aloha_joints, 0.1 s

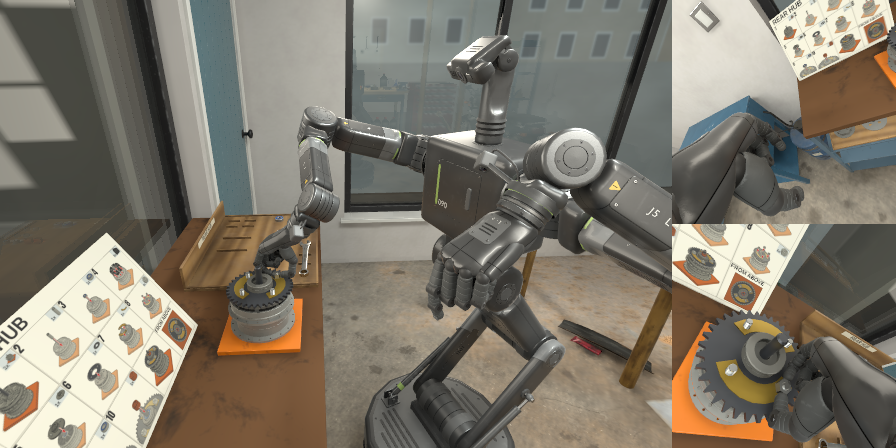R joints 108 16 -115 96 70 -84 118, 517 -73 122, 0 0 -100, 82 -58 0, 8, tips 18 31 107, 18 63 108, 7 44 74, -10 40 66, -22 39 59. L joints 77 85 -40 126 87 -91 39, 360 359 301, 0 -1 -100, -100 1 0, 33, tips 15 -14 124, 15 -80 125, 6 -43 74, -10 -40 66, -21 -39 60. Torso joints 316. Base. Camera 672 671 617, -35 -83 -43, -92 39 0
[1.348, 1.482, -0.692, 2.192, 1.514, -1.594, 0.675, 0.34, 0.015, -0.014, 0.124, 0.015, -0.080, 0.125, 0.006, -0.043, 0.074, -0.010, -0.040, 0.066, -0.021, -0.039, 0.060, 1.891, 0.278, -2.005, 1.683, 1.224, -1.465, 2.057, 0.08, 0.018, 0.031, 0.107, 0.018, 0.063, 0.108, 0.007, 0.044, 0.074, -0.010, 0.040, 0.066, -0.022, 0.039, 0.059, 0.316, 0.000, 0.000, 0.000]

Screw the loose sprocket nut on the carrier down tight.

[1.348, 1.483, -0.692, 2.192, 1.514, -1.593, 0.675, 0.34, 0.014, -0.013, 0.124, 0.015, -0.080, 0.125, 0.007, -0.043, 0.074, -0.010, -0.040, 0.066, -0.021, -0.039, 0.060, 1.889, 0.279, -2.007, 1.683, 1.222, -1.464, 2.060, 0.06, 0.018, 0.033, 0.107, 0.018, 0.061, 0.108, 0.007, 0.044, 0.074, -0.010, 0.040, 0.065, -0.021, 0.039, 0.059, 0.316, 0.000, 0.000, 0.000]
